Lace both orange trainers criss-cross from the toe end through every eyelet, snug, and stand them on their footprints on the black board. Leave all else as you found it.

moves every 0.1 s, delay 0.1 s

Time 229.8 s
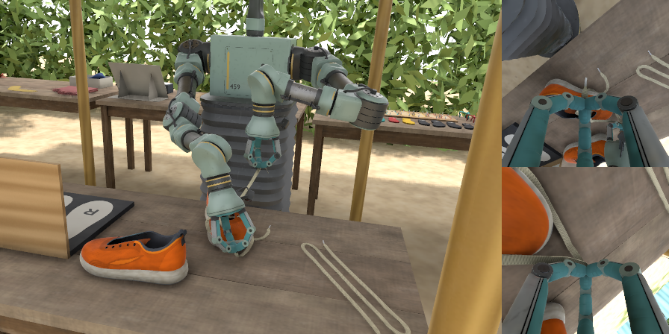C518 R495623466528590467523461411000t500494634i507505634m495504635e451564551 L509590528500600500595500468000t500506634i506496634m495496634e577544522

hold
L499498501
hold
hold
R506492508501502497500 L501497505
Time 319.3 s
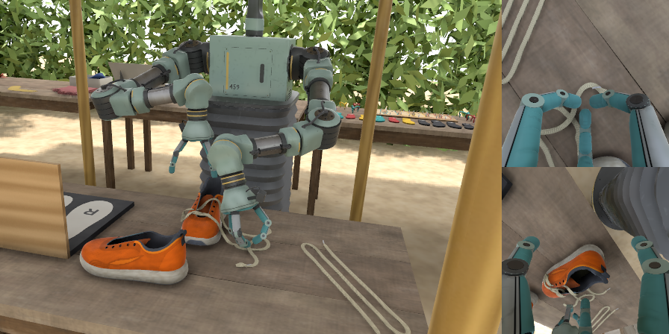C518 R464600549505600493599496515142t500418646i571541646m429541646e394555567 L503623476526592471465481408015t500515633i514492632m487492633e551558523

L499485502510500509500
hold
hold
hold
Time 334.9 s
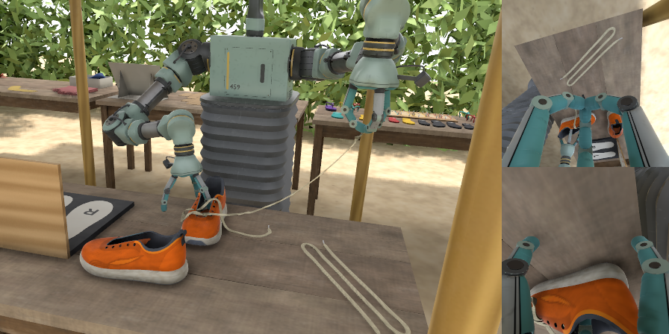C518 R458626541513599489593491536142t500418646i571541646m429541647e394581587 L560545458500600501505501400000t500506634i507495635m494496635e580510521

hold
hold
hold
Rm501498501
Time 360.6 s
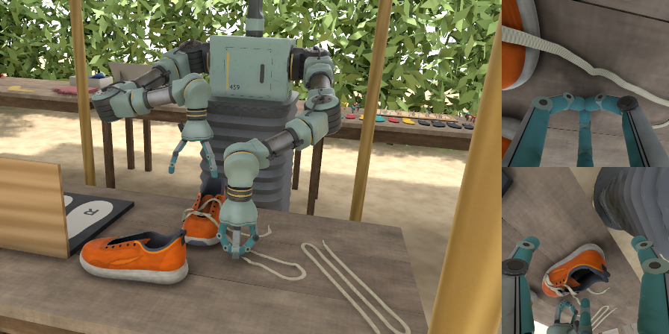C518 R463600548505600493598496517142t500418646i571541646m429541647e394557567 L494631475499600493589504545000t500505634i505495634m493495635e548549520

Lt500504498i503500497m499500497
Lt500509499i507497498m494497498
Lt500510500i507497499
Lt500506500m495497500
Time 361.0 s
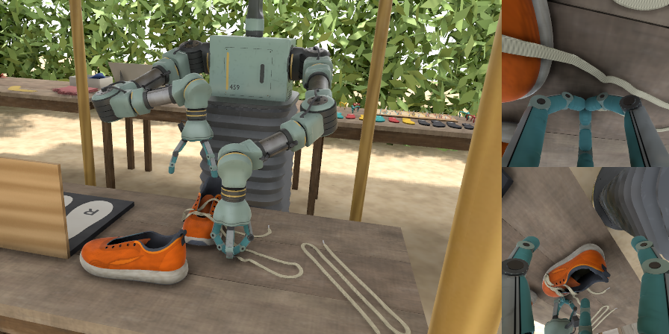C518 R463600548505600493598496517142t500418646i571541646m429541647e394557567 L491632477499600493589504545003t500509632i508495632m492495632e546550521

hold
hold
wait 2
L502496501
L507487499
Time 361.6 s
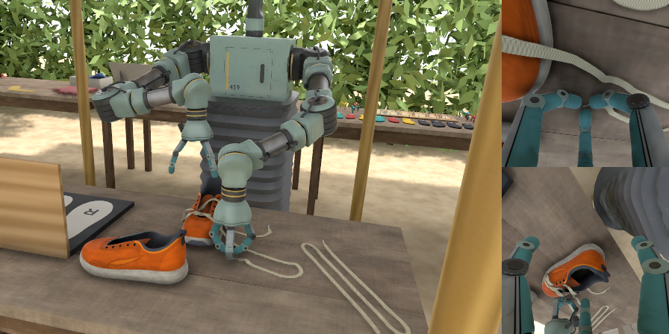C518 R463600548505600493598496517142t500418646i571541646m429541647e394557567 L491632477499600493589504545014t500515632i513493632m487492632e546550521

L512476496
L516468493
L517467493
L513476495
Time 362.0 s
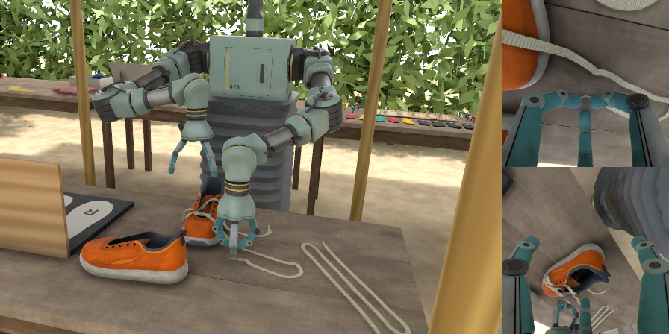C518 R463600548506600493598496517142t500418646i571541646m429541647e394557567 L494627476499600493589504545014t500515632i513493632m487492632e550546519

L507486498
hold
hold
hold
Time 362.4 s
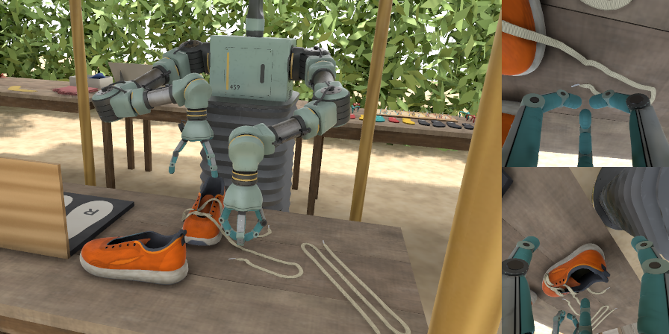C518 R464600548505600493598496517142t500418646i571541646m429541647e394557567 L498621474499600493589504545014t500515632i513493632m487492632e553543518

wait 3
L501499501
hold
hold
L503499500501487501500
L505499498503473501500
L506499496504462501500e488497500
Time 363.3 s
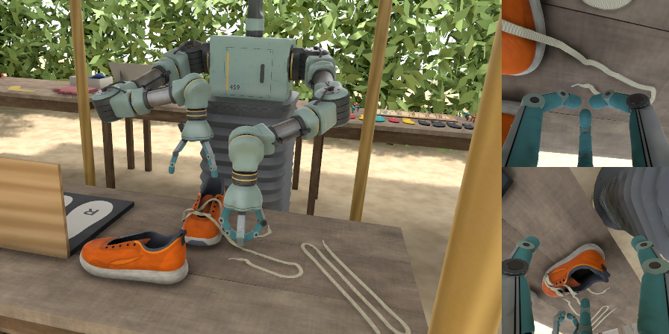C518 R463600548505600493598496517142t500418646i571541646m429541647e394557567 L498621474499600493588504547014t500515632i513493632m487492632e553543518

L506499496504459501500e487496499
L505500496503459501500
L506500497503461501500
L504500498502472500500
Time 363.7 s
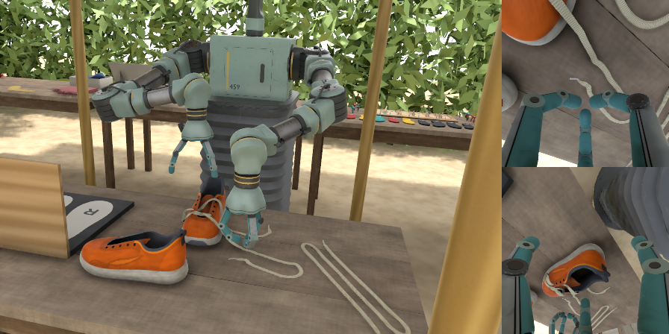C518 R463600548505600493598496517142t500418646i571541646m429541647e394557567 L499621472500600498558502581014t500515632i513493632m487492632e551541518

L503499500501485500500
hold
hold
L501498501500500500500
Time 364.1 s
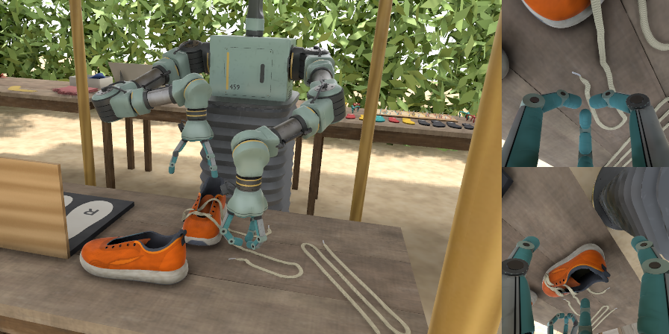C518 R463600548505600493598496517142t500418646i571541646m429541647e394557567 L500622472500600500537500593014t500515632i513493632m487492632e550541518

hold
hold
L500517503500507500500
L501533503500513500500
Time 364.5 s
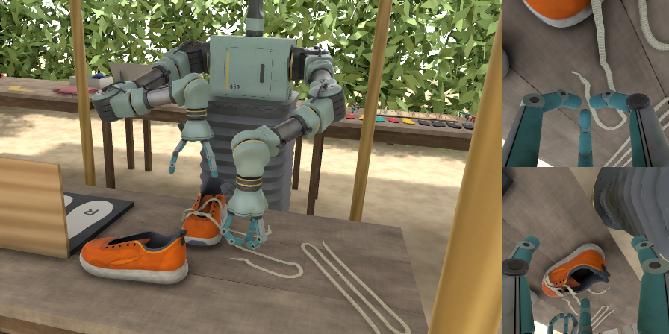C518 R463600548505600493598496517142t500418646i571541646m429541647e394557567 L501622471500600500537500593014t500515632i513493632m487492632e550541518

L501536504500513500500
L501523502
L501511501
L501507502
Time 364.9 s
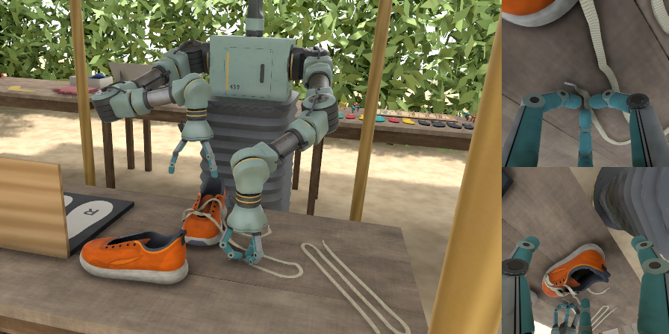C518 R463600548505600493598496517142t500418646i571541646m429541647e394557567 L501632472500600500548500588014t500515632i513493632m487492632e547548520

L501504502
hold
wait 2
Lt500495500i496502500m504502500
hold
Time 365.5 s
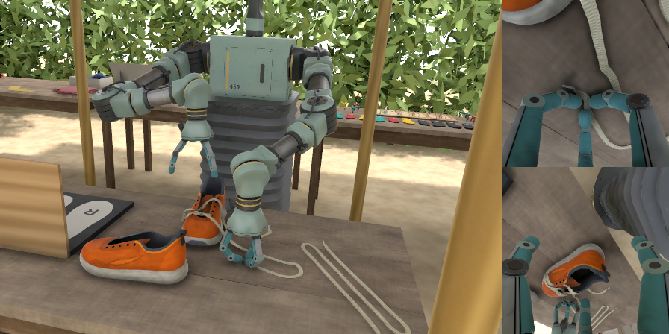C518 R463600548505600493598496517142t500418646i571541646m429541647e394557567 L501634472500600500548500588014t500515632i513493632m487492632e546550521

Lt500495500i496502500
Lt500496500i496502500m504502500
Lt500496500i496502500
Lt500496500i496503500m504502500
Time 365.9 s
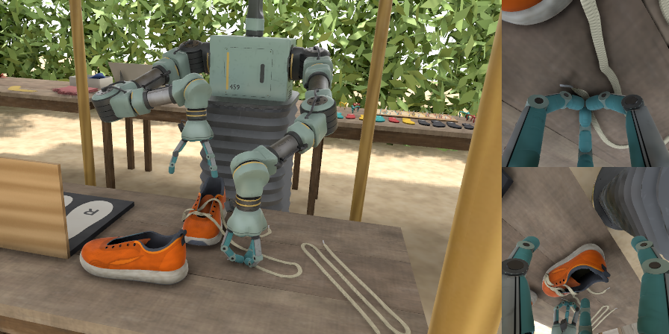C518 R463600548505600493598496517142t500418646i571541646m429541647e394557567 L501634472500600500548500588004t500509632i509495633m491495632e546550521

Lt500495500i496503500m504502501
L501499501t500495500i495503500
Lt500499499i494504499m504503500
Li498502498m505503499
